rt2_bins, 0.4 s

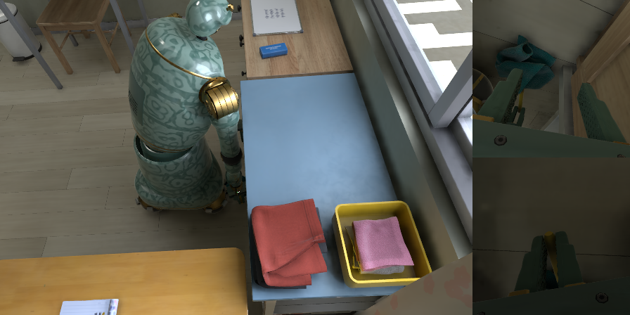R 233 -252 79, 3 -26 -97, -97 22 -9, 12. L 356 38 210, -6 -38 -92, 96 -27 4, 60. Base. Camera -56 -975 1695, 20 51 -83, 89 -45 -6

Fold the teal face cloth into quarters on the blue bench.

0 140 144 131 123 129 137 255 128 128 128 128 128 128 115 128 128 128
